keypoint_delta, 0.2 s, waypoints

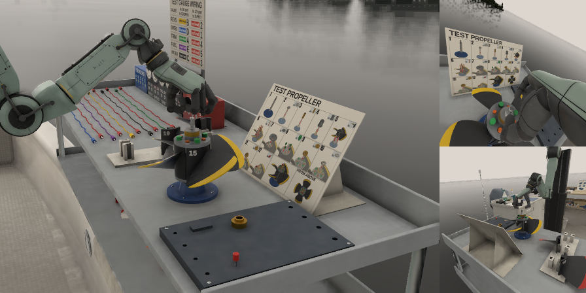R -71 354 1269, 9 98 19, 94 -3 -33, 29, tips 22 23 129, 22 89 130, 8 53 90, -14 48 80. Base. Camera 1466, 0 33 94, 100 -1 0

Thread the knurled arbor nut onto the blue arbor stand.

R501493500494500502503501498t500499500i500501502m500500501r500500500 B501500500
